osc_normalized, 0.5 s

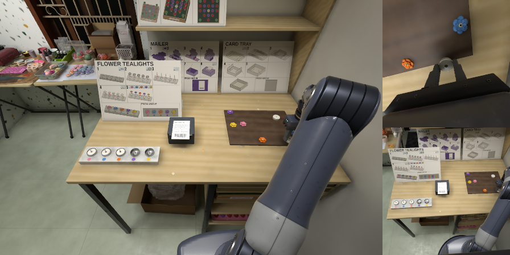R 486 -351 50, -1 0 -100, -10 -100 1, 33. Base. Head -6 45. Camera 22 143 632, 70 -7 -71, -10 -99 0

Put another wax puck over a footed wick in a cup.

[-0.200, 0.695, 0.056, 0.000, 0.000, 0.000, 0.45, 0.000, 0.000, 0.000, 0.000, 0.000]
